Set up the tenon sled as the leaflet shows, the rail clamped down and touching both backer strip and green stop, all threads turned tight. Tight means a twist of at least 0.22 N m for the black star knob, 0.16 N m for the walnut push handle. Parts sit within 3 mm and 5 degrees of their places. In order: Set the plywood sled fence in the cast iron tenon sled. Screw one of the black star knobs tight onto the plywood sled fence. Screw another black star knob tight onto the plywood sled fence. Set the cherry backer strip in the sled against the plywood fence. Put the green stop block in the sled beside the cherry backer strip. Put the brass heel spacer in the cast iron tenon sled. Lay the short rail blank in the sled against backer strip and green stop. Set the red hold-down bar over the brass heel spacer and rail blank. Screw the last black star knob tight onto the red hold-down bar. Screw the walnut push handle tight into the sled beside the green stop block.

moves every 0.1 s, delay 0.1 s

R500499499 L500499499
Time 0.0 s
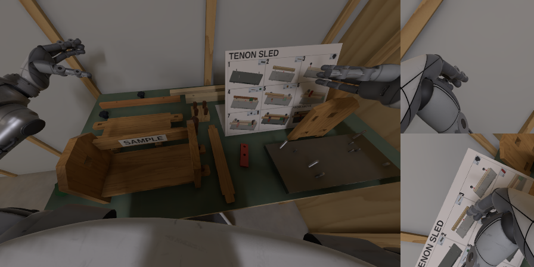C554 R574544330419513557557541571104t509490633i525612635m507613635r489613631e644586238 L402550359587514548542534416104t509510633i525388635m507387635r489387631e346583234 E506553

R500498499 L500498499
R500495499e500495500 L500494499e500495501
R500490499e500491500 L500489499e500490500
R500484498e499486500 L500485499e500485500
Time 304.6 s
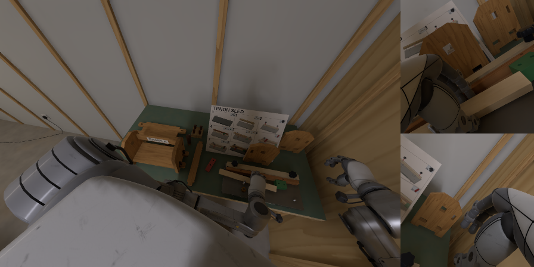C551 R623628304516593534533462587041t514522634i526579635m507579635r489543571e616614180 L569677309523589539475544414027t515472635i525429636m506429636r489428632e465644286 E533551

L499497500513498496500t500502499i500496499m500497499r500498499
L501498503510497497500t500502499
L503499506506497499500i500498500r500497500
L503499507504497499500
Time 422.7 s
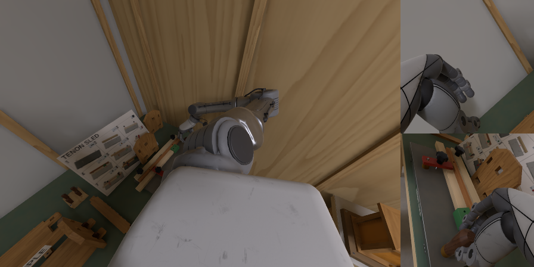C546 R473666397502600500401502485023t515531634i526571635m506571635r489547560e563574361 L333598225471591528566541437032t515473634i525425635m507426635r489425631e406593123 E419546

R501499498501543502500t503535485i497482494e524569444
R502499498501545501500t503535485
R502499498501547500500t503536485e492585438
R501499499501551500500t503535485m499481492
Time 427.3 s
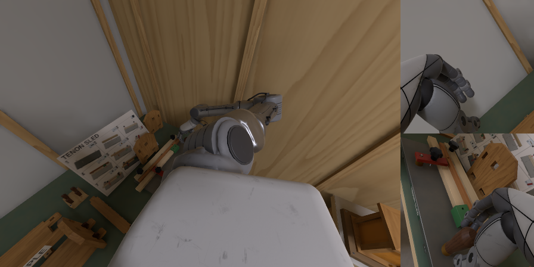C546 R473666396501600502409501458044t514520634i526580635m507580635r489543571e557580363 L333598225471591528566541437032t515473634i525425635m507426635r489425631e406593123 E419546

R499497499498444500500
R499498499499444500500
R499497500499450499500
R500497499499459499500e464496517
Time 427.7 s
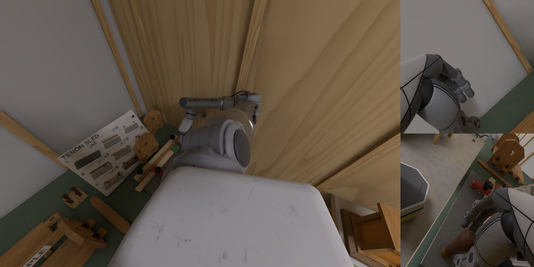C546 R473666396499600501467500406044t514520634i526580635m507580635r489543571e539582372 L333598225470591528566541437032t515473634i525425635m507426635r489425631e406593123 E419546

R501497499500469499500
R501498499500477499500e480495509
R501498499500485499500t500503500i500497500m500497500
Rt501507500i500494500m500493500
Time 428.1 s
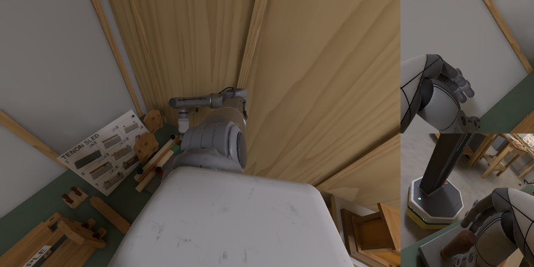C546 R473665396499600500506500400044t514520634i526580635m507580635r489543571e532580376 L333597225470591528566541437032t515473634i525425635m507426635r489425631e406593123 E419546

Rt502510500i500491500m500490500
Rt502511500i500489500m500490500
Rt500504499i499498499m500498499
Rt501516495i499495498m500495497r500500497
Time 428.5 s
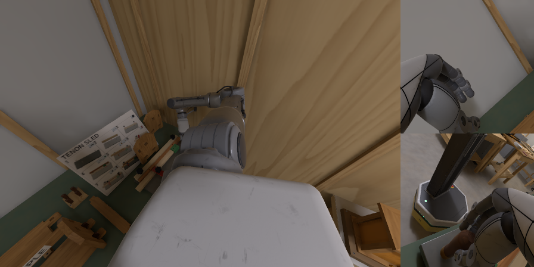C546 R473665396500600500511500401027t515528634i526570635m507571636r489543571e531579377 L333597225470591528566541437032t515473634i525425635m507426635r489425631e406593123 E419546

Rt503531488i498489495m500487493
Rt504538484i498484495m499483492r500500497
Rt504536485r500500497
Rt504538484i497483495m499481492r500500497
